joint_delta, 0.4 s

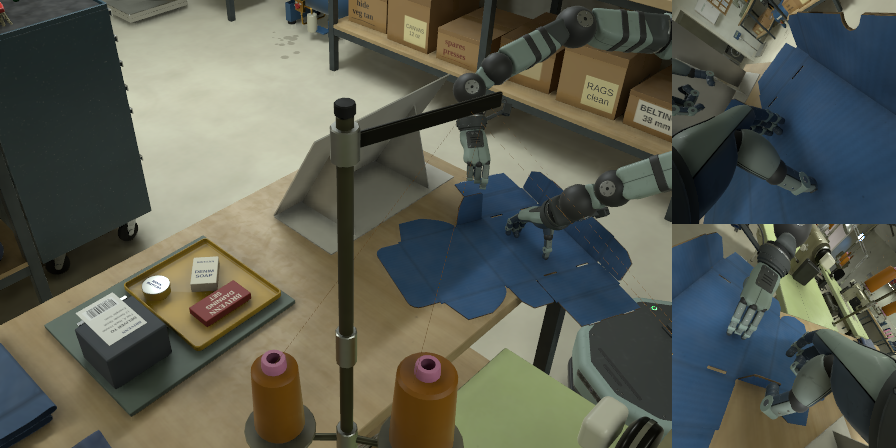R joints 105 14 44 45 17 -57 -88, 636 -108 925, -7 3 -100, 30 95 1, 28, tips 13 11 90, 13 68 91, 6 37 63, -8 34 56. L joints 104 13 40 73 4 -28 -85, 565 17 834, 4 -3 -100, -19 98 -3, 77, tips 11 7 103, 18 -88 104, 5 -77 106, -10 -88 102. Torso joints 693. Base. Camera 1306 1029 1808, -23 -76 -61, -96 30 -1

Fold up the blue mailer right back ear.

R493493498481498489501501t500500500m500500499r499500500 L480486489478511489499501t499497500i500500500m498490502 T499 B500500500
